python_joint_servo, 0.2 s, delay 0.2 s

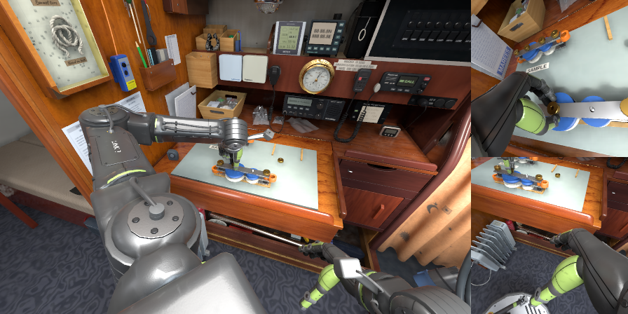R joints 24 -6 -44 119 -146 101 -144, 281 141 63, -42 30 -86, 73 67 -12, 96, tips 15 -12 123, 21 106 124, 4 106 125, -13 107 122, -28 104 102. L joints 77 100 -86 122 50 -84 97, 332 536 72, 0 -1 -100, -35 -94 1, 22, tips 15 -28 124, 24 -66 125, 7 -64 126, -10 -40 66, -21 -39 60. Torso joints 348. Base. Head 59 38. Camera 64 77 529, 40 67 -62, 86 -51 0
right.servo_j([0.423, -0.108, -0.776, 2.085, -2.547, 1.754, -2.519])
right.gripper.move(0.096)
right.move_thumb(0.015, -0.012, 0.123)
right.move_index(0.021, 0.106, 0.124)
right.move_middle(0.004, 0.106, 0.125)
right.move_ring(-0.013, 0.107, 0.122)
right.move_little(-0.028, 0.104, 0.102)
left.servo_j([1.338, 1.745, -1.501, 2.134, 0.873, -1.460, 1.695])
left.gripper.move(0.022)
left.move_thumb(0.015, -0.028, 0.124)
left.move_index(0.024, -0.066, 0.125)
left.move_middle(0.007, -0.064, 0.126)
left.move_ring(-0.010, -0.040, 0.066)
left.move_little(-0.021, -0.039, 0.060)
torso.move(0.348)
base.move(0.000, 0.000, 0.000)
head.move(1.037, 0.672)

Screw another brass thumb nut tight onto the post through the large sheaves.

right.servo_j([0.425, -0.111, -0.775, 2.086, -2.546, 1.758, -2.517])
left.servo_j([1.359, 1.788, -1.531, 2.145, 0.863, -1.360, 1.571])
left.gripper.move(0.004)
left.move_thumb(0.015, -0.039, 0.121)
left.move_index(0.023, -0.061, 0.124)
left.move_middle(0.006, -0.057, 0.123)
left.move_ring(-0.010, -0.040, 0.063)
left.move_little(-0.021, -0.039, 0.057)
torso.move(0.347)
